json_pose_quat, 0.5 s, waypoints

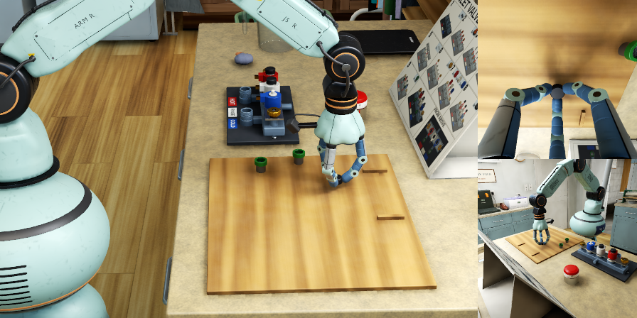R 28 -609 897, 0 -1 -100, 87 -49 0, 18, tips 0 -18 146, 16 9 146, -13 7 146. Base. Camera -1283 -414 1697, 87 0 -50, -1 -100 -2
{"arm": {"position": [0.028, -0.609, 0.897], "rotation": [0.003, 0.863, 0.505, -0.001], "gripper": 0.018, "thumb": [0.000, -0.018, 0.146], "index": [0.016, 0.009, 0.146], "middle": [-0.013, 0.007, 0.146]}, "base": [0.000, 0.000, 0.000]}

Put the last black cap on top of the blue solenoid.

{"arm": {"position": [0.097, -0.581, 0.962], "rotation": [0.003, 0.865, 0.501, -0.001], "gripper": 0.003, "thumb": [0.000, -0.005, 0.140], "index": [0.001, 0.000, 0.138], "middle": [0.002, -0.001, 0.138]}}
